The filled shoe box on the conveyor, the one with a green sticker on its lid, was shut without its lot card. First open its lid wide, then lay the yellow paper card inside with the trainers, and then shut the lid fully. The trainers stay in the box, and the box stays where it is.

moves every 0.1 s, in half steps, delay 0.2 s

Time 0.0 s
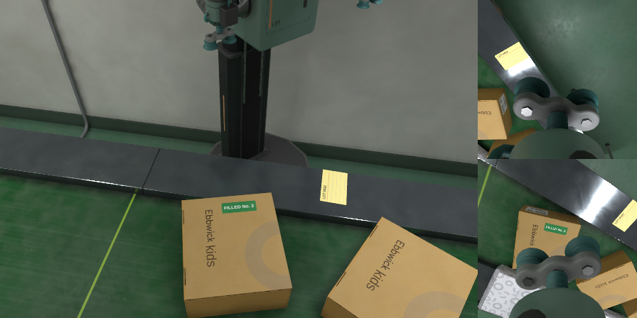C546 R491615448499600500582501558040e505560518 L583617502500600499582500557040e593564575

hold
R502508496500504500500
R505518492500508500500
R508538485500516500500
R513560477500526500500
R517576470500532500500
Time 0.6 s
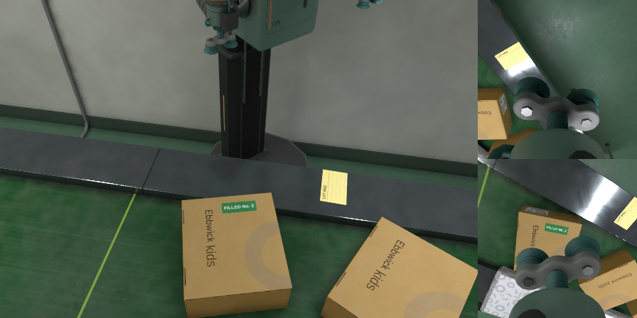C546 R491618447499600500584501554040e506561517 L583617502500600499582500557040e593564575

R520582466500536500500
R518582468500536500500
R518584468498536500500e516524468
R518584468498536500500
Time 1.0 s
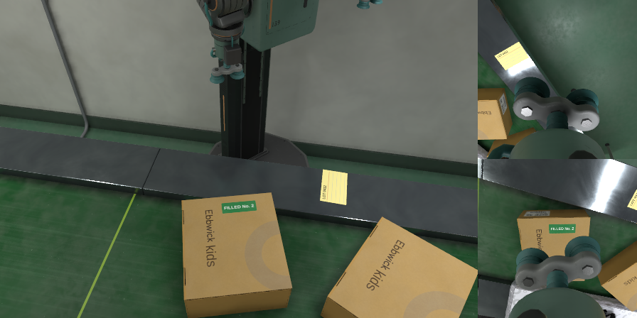C546 R495634440500600501595500532040e512566511 L583617502500600499582500557040e593564575

R518582468498536500500
R518582468498536500500
R518582468500536500500
R520582468500536500500
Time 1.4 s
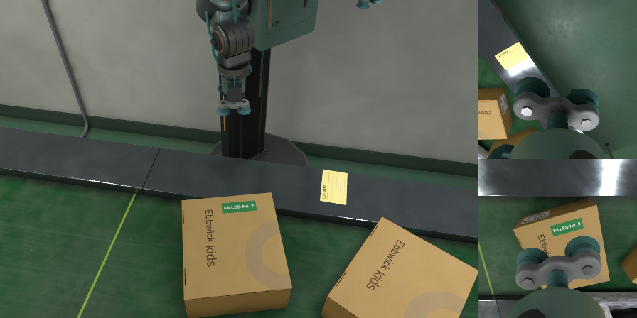C546 R499652433500600500600500505040e515572502 L583617502500600499582500557040e593564575

R520582466498536500500
R518582468498534500500
R517578470498532500500
R515564475498528500500
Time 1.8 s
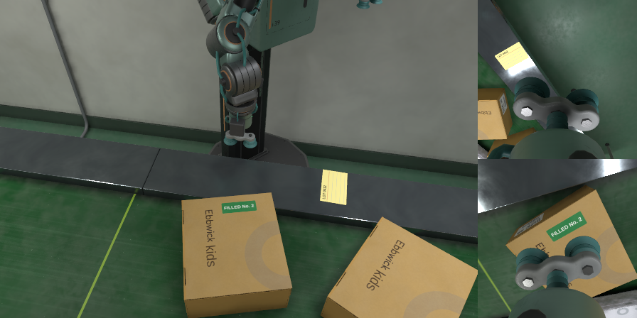C546 R503670426500600501598500478040e516580492 L583617502500600499582500557040e593564575

R510542483498520500500
R505522492500510500500
hold
hold
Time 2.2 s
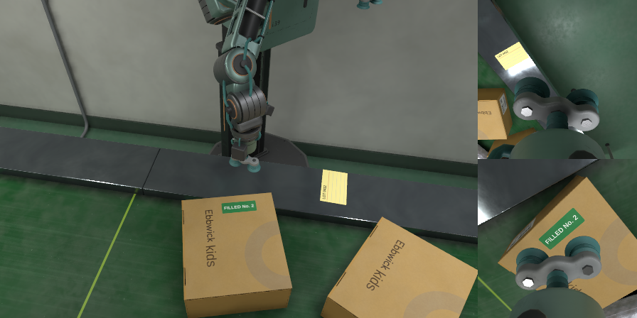C546 R506683421500600500592500461040e515588485 L583617502500600499582500557040e593564575

hold
R500502500500500500460
R500514500
R502532500
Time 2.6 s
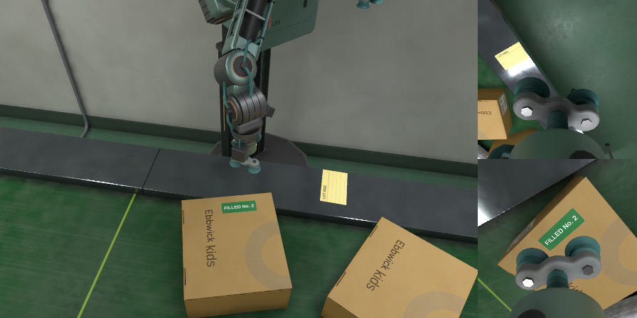C546 R506683421500600500592500461040e515589484 L583617502500600499582500557040e593564575

R504558500e516536482
R504582500e519552474
R504596498
R504596500
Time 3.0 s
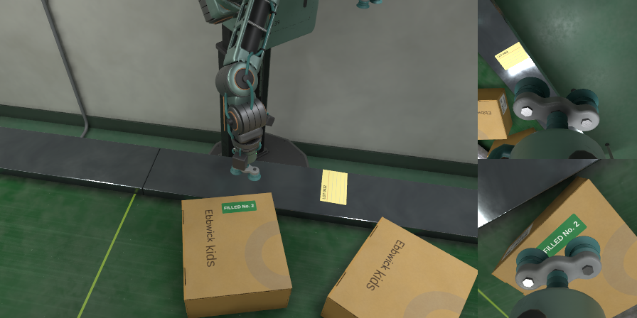C546 R506692421500600500592500461000e517593482 L583617502500600499582500557040e593564575

R502582500
R502564502498498500500
R500542502
R500526502
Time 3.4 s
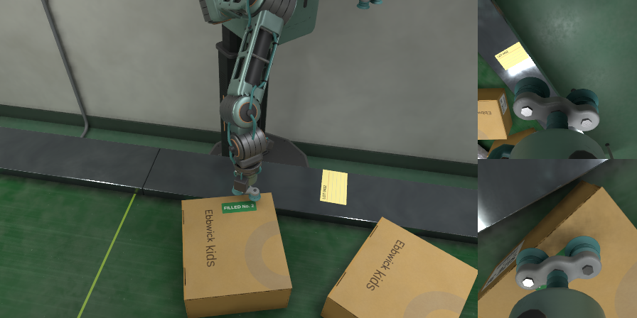C546 R507712420500600501592500461000e519606476 L583617502500600499582500557040e593564575

R500512500
hold
hold
hold
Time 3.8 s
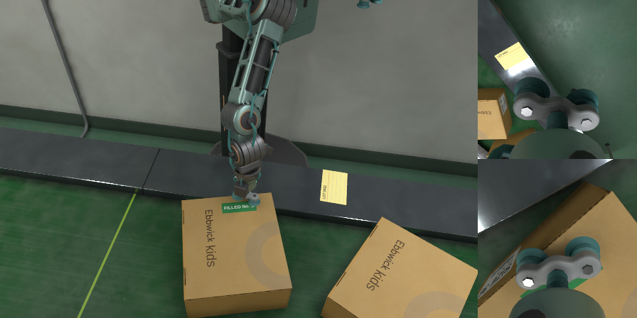C546 R507716420500600500592500461000e519610474 L583617503500600499582500557040e593564575

R500496500502500496500
R500482500503500488500
R498464502503500476500
R494450501503500468500
R490444501506500464500
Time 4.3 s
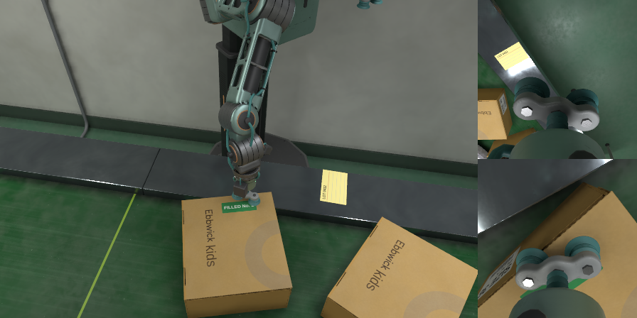C546 R507715420504600500592497461000e517608474 L583617502500600499582500557040e593564575

R486442498506500462500
R482444498506502462500e404480492
R478446498506502462500e402488493
R474448497506502462500e396496495
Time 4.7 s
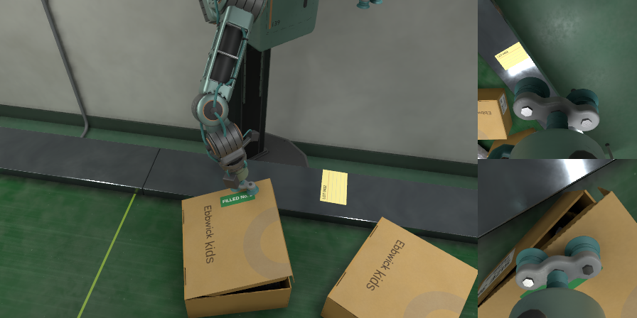C546 R506705420525597503590478461000e500601472 L583617502500600499582500557040e593564575

R470450497506500462500
R466452496506500462500 L500500500
R464456494506500460500
R462458494506500460500
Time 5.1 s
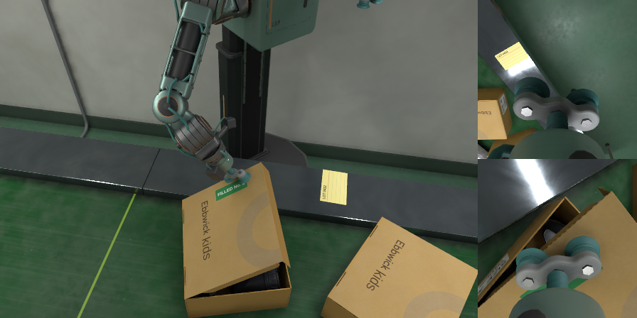C546 R500692420554584507578452460000e478599471 L583617502500600499582500557040e593564575

R458460493506502460500
R456466493506500462500
R454470493506500462500e383582525
R454474493506500462500
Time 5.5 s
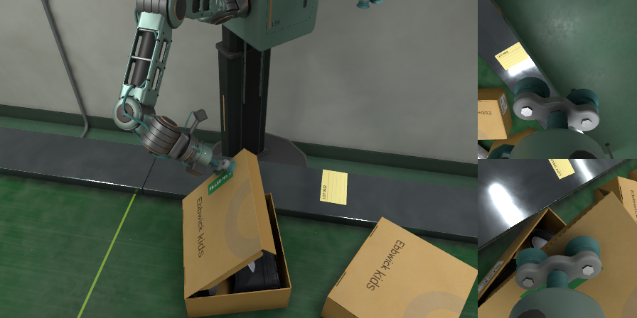C546 R492683419576564509562434458000e454607473 L583617502500600499582500557040e593564575

R454476493506500462500
R462484494505502472500
R474492495502502482500
R488498499
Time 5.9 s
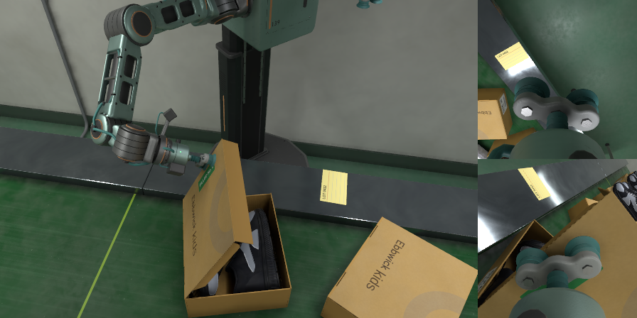C546 R483677418590542512543421455000e432626479 L583617503500600499582500557040e593564575

hold
hold
hold
R500502500502498500530
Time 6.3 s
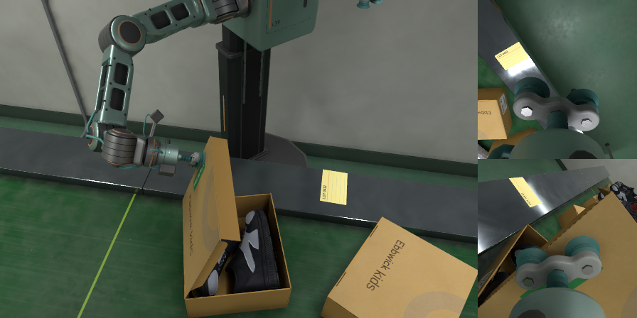C546 R479675417593534511535418454000e427633482 L583617502500600499582500557040e593564575

hold
hold
hold
R502500500500500500500
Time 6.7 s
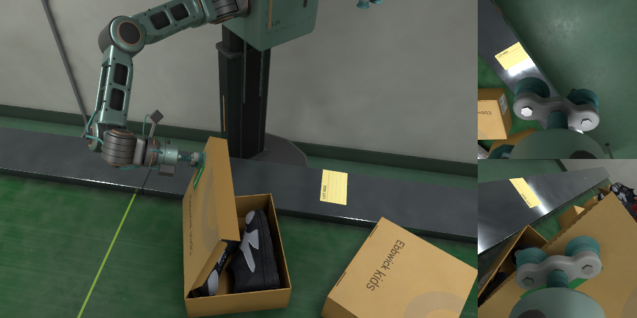C546 R479675417593534511535418454040e426633482 L583617502500600499582500557040e593564575

hold
R500496500
R492488499500500502500
R484476496498498504500
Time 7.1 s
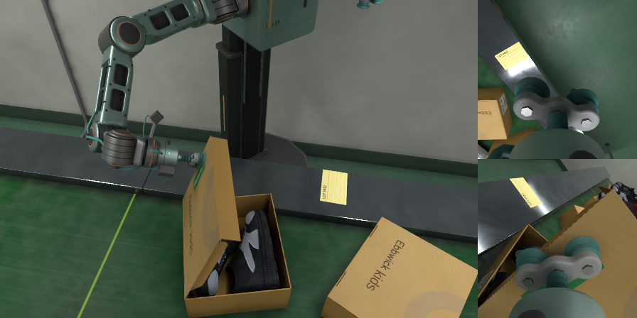C546 R479675417593534512536419454040e426633482 L583617502500600499582500557040e593564575

R491448493491492513500
R503422492486488521500
R519408492481486526500
R529406493481486528500
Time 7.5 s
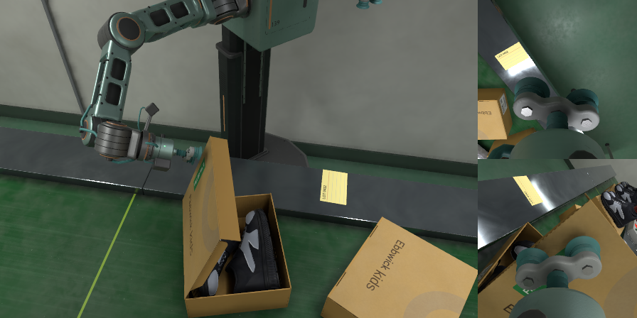C546 R477667416590541513542419459040e427631482 L583617502500600499582500557040e593564575

R541410492481486528500
R553420492481484528500e559414496
R571452494481484528500e577410498
R585484495481486528500e599414495
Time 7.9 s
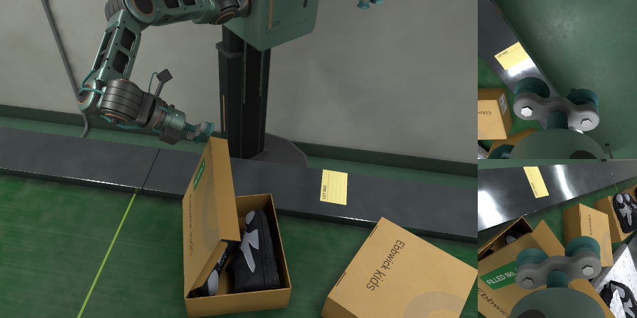C546 R484648414578560514562425476040e436613479 L583617502500600499582500557040e593564575

R591516496481486528500e617422495
R589538498481486528500e627434498
R581554497479486528500
R571562498479488528500
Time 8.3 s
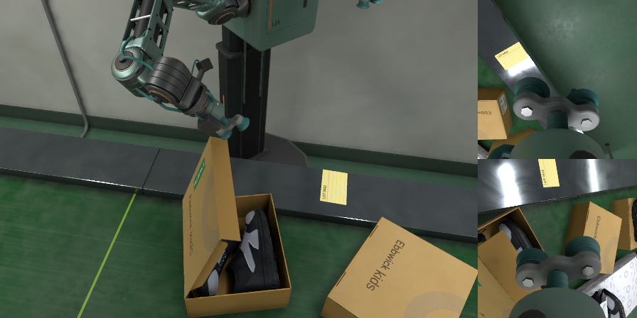C546 R502647413562577513578438493040e456595478 L583617502500600499582500557040e592564575

R554574500483488524500
R532582499486490521500
R496564498491494513500
R462534494
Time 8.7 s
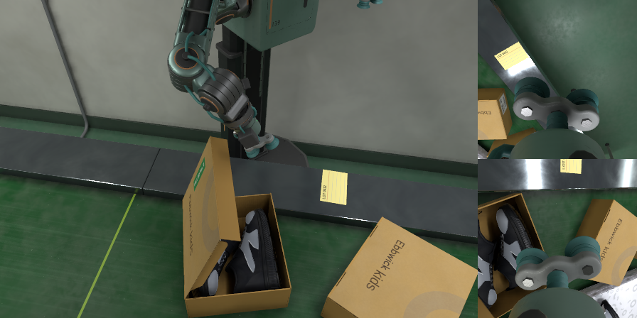C546 R516662413545589507588454509040e484588478 L583617502500600499582500557040e592564575

R434492493499500508500
R415462491498500514500
R405452490498500518500
R405460490498500520500
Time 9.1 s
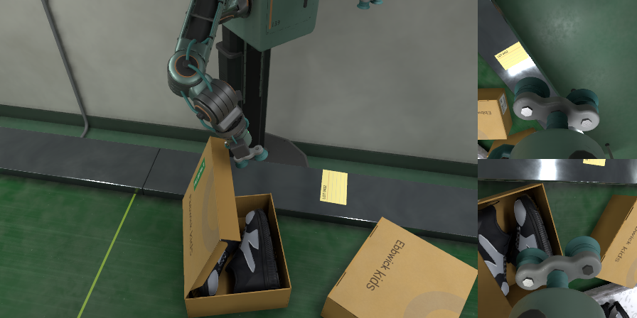C546 R506666411538592505591461512040e488590477 L583617502500600499582500557040e593564575

R399474487498500520500
R397484487498500520500
R395496487498500520500
R397504487498500520500
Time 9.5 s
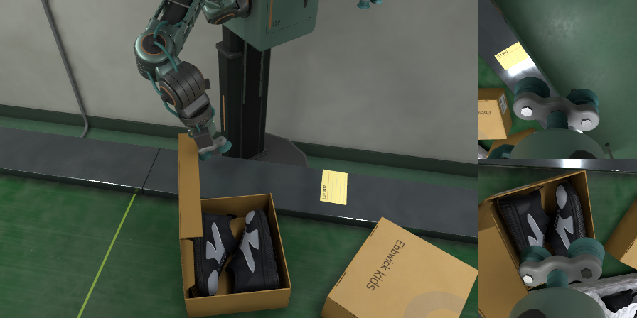C546 R485658409526597503596474512040e480588478 L583617502500600499582500557040e593564575

R397512489498500520500
R397520489498500520500
R403528487498500518500
R411534488498500518500e482540480
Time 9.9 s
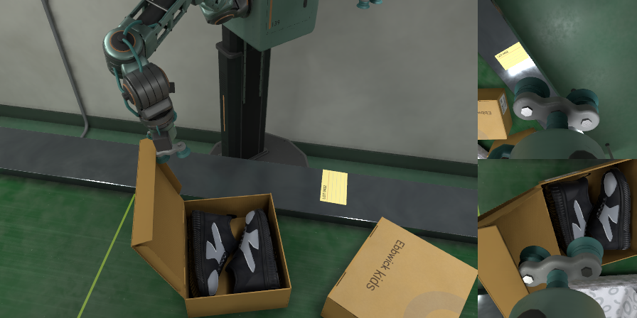C546 R462660406512599502598488513040e473591476 L583617502500600499582500557040e593564575

R437528491496500514500
R460518496497500508500
R482508500500500504500
hold
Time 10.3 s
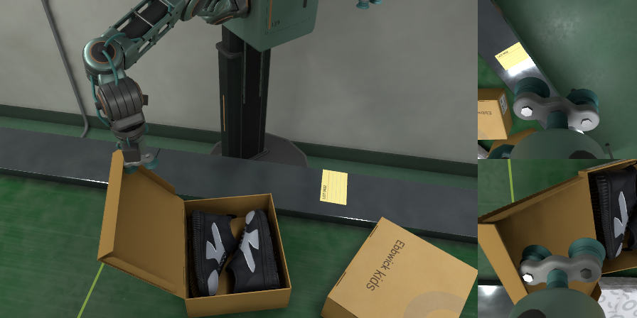C546 R446666403501600500599499513040e469599473 L583617502500600499582500557040e593564575

hold
hold
R516500502
R536500506
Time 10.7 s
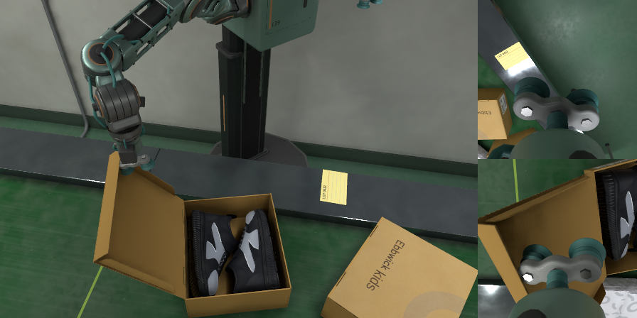C546 R444667404500600500599500513040e468600472 L583617502500600499582500557040e592564575

R565506513
R590512522
R606518528500494500500
R607522532500484500500
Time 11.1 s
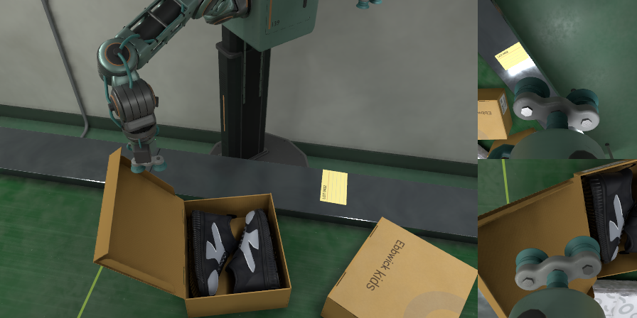C546 R454668405500600500599500513040e476597472 L583617502500600499582500557040e592564575

R603528533500474500500
R601530535500468500500e605510517
R603532537500464500500
R603534537500464500500
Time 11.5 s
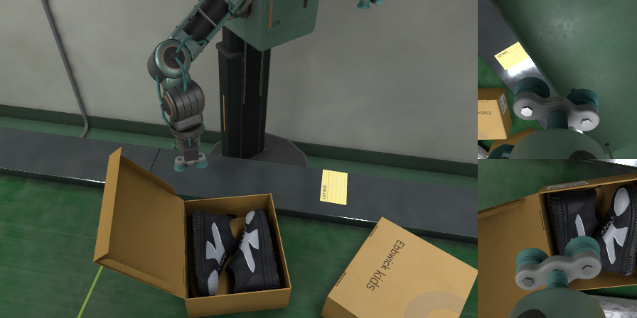C546 R477674412500600500596500527040e499594475 L583617502500600499582500557040e592564575

R601534537500464498500
R599534537500464498500
R600536539500464500500
R600536539502464500500
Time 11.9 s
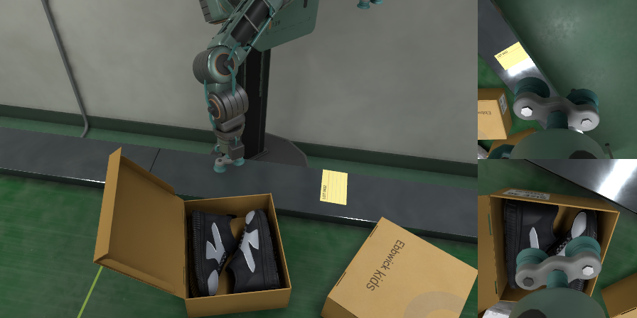C546 R496680419500600499588500548040e520598481 L583617502500600499582500557040e592564575

R601536537502464500500e569528536
R601536537500464500500e566528539
R601536537500464500500e562528541
R600536539500466498500e552524540
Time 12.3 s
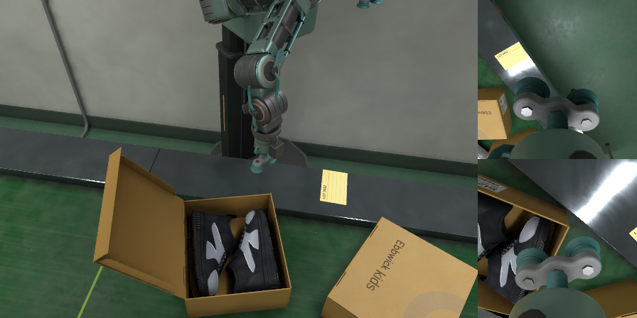C546 R517688427500600500571500570040e536603489 L583617502500600499582500557040e592564575

R598536539500466498500e538510538
R599536537500464500500e525496533
R599536537500464500500e517490528
R601536537500466500500e512492521
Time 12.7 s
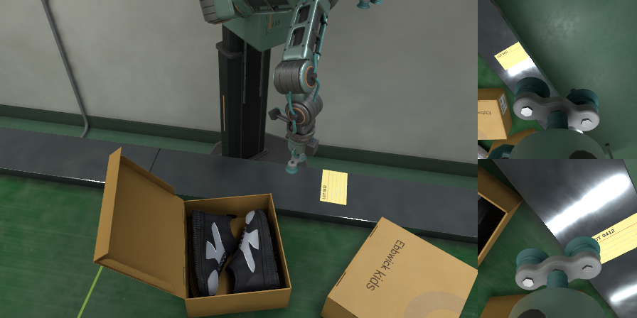C546 R542697436500600500548500588040e547607497 L583617502500600499582500557040e592564575

R597536537500470500500e508496515
R589532534498474498500e505498509
R566522525498486498500e502498504
R542514517e498498498
